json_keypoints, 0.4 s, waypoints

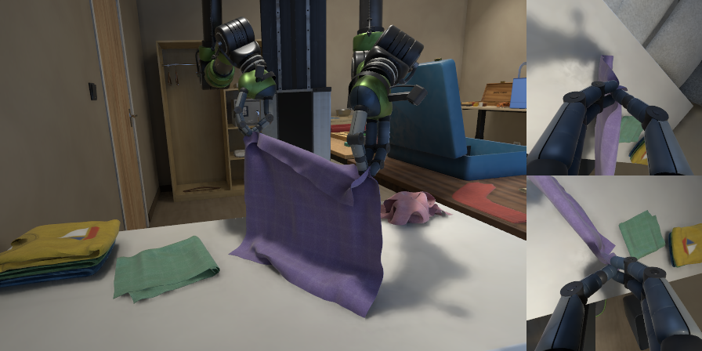R 368 -90 1067, 43 -13 -89, 22 -94 24, 0, tips 0 -4 144, 12 3 146, -12 3 146. L 571 133 1025, 32 -12 -94, 73 -60 33, 0, tips 0 5 145, 12 -3 146, -12 -5 147. Base. Camera 1127 37 1149, -96 -13 -24, -12 99 -4
{"right": {"points": [315.9, -74.4, 1173.9, 365.3, -80.2, 1064.2, 369.8, -99.1, 1069.1], "thumb": [0.0, -4.2, 144.1], "index": [11.5, 3.3, 145.6], "middle": [-11.5, 2.5, 145.8]}, "left": {"points": [532.3, 147.7, 1137.8, 578.3, 127.3, 1028.3, 563.6, 139.3, 1021.8], "thumb": [0.0, 5.4, 144.8], "index": [11.5, -3.5, 146.2], "middle": [-11.5, -4.8, 146.9]}, "base": [0.0, 0.0, 0.000]}

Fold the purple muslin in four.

{"right": {"points": [278.0, -40.9, 1153.9, 319.1, -38.4, 1040.7, 324.7, -57.3, 1044.1], "thumb": [0.0, 17.2, 130.9], "index": [11.5, -13.3, 136.8], "middle": [-11.5, -15.1, 136.6]}, "left": {"points": [497.7, 181.3, 1116.9, 533.3, 169.3, 1002.5, 518.0, 181.5, 998.2], "thumb": [0.0, -18.0, 131.0], "index": [11.5, 14.8, 136.8], "middle": [-11.5, 14.7, 136.6]}}
